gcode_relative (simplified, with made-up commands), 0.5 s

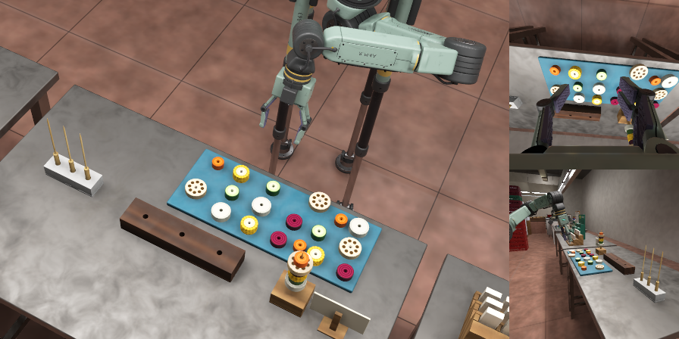R 588 -111 180, 25 -9 -96, 18 98 -4, 81. Base. Camera 1695 -48 1457, -60 -6 -80, -20 98 8

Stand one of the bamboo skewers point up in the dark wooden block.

G91 G1 X32.2 Y-110.1 Z-19.4 A-1.9 B-7.6 C-4.9 S64.0
